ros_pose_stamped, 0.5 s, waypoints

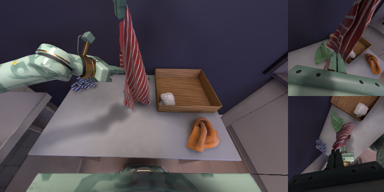R 493 65 1272, 26 16 -95, -71 -64 -30, 2. L 488 98 1082, 59 -60 -54, -71 -70 0, 2. Base. Head 0 52. Camera 153 0 1337, 62 0 -79, 0 -100 0
right_pose: {position: {x: 0.4930, y: 0.0654, z: 1.2724}, orientation: {x: -0.902, y: 0.404, z: -0.085, w: 0.128}}
right_gripper: {position: 0.0017}
left_pose: {position: {x: 0.4882, y: 0.0983, z: 1.0823}, orientation: {x: 0.810, y: -0.336, z: 0.442, w: 0.187}}
left_gripper: {position: 0.0017}
base: {forward: 0.0000, left: 0.0000, turn_left: 0.000}
head: {pan: 0.000, tilt: 0.908}

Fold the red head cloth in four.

right_pose: {position: {x: 0.4884, y: 0.0678, z: 1.2702}, orientation: {x: -0.951, y: 0.266, z: -0.104, w: 0.122}}
right_gripper: {position: 0.0005}
left_pose: {position: {x: 0.4833, y: 0.1244, z: 1.0949}, orientation: {x: 0.806, y: -0.376, z: 0.424, w: 0.172}}
left_gripper: {position: 0.0018}
head: {pan: 0.002, tilt: 0.907}
